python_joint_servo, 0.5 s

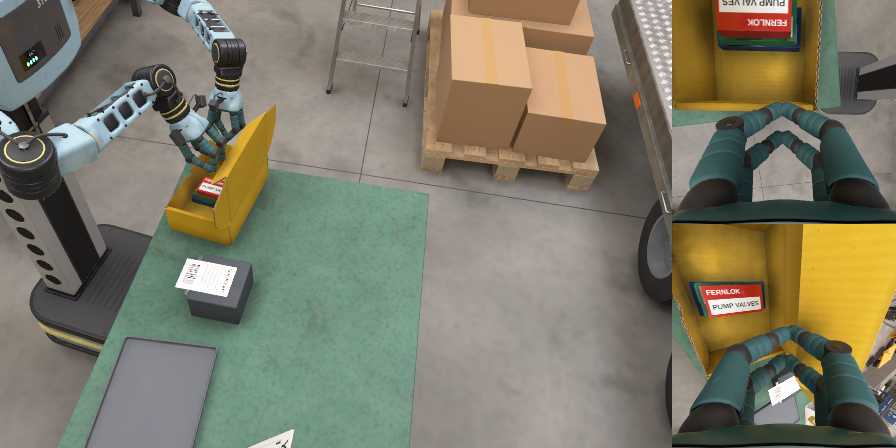R joints 79 26 -90 106 50 -84 83, 512 -34 186, 50 0 -87, 87 0 50, 0, tips 18 0 129, 19 10 132, -19 6 131, -19 -4 130. L joints 40 45 -53 103 71 -80 44, 452 141 89, 1 -35 -94, -100 -1 -1, 0, tips 19 3 129, 19 -6 130, -19 -6 130, -19 3 130. Torso joints 800. Base. Camera 995 -854 1135, -14 61 -78, 96 29 6
right.servo_j([1.385, 0.452, -1.567, 1.857, 0.873, -1.467, 1.441])
right.gripper.move(0.000)
right.move_thumb(0.018, 0.000, 0.129)
right.move_index(0.019, 0.010, 0.132)
right.move_middle(-0.019, 0.006, 0.131)
right.move_ring(-0.019, -0.004, 0.130)
left.servo_j([0.694, 0.788, -0.920, 1.795, 1.246, -1.391, 0.777])
left.gripper.move(0.000)
left.move_thumb(0.019, 0.003, 0.129)
left.move_index(0.019, -0.006, 0.130)
left.move_middle(-0.019, -0.006, 0.130)
left.move_ring(-0.019, 0.003, 0.130)
torso.move(0.800)
base.move(0.000, 0.000, 0.000)

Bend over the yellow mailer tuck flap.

right.servo_j([1.354, 0.784, -1.538, 2.188, 0.962, -1.406, 1.425])
right.move_thumb(0.018, -0.003, 0.129)
right.move_index(0.019, 0.004, 0.129)
right.move_middle(-0.019, 0.003, 0.129)
right.move_ring(-0.019, -0.004, 0.129)
left.servo_j([0.742, 0.827, -0.876, 1.831, 1.309, -1.467, 0.782])
left.gripper.move(0.001)
left.move_thumb(0.019, -0.025, 0.110)
left.move_index(0.019, 0.033, 0.096)
left.move_middle(-0.019, 0.033, 0.096)
left.move_ring(-0.019, -0.036, 0.094)
torso.move(0.799)
